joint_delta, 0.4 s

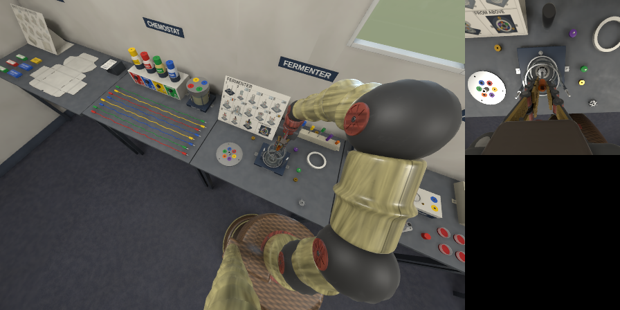R joints -17 11 29 101 1 39 19, 520 150 965, -1 0 -100, -4 -100 0, 16. Torso joints 251. Base. Camera 34 218 1721, 40 17 -90, 40 -92 0

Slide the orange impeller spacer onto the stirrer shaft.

R500538527490502445498497 B500500500
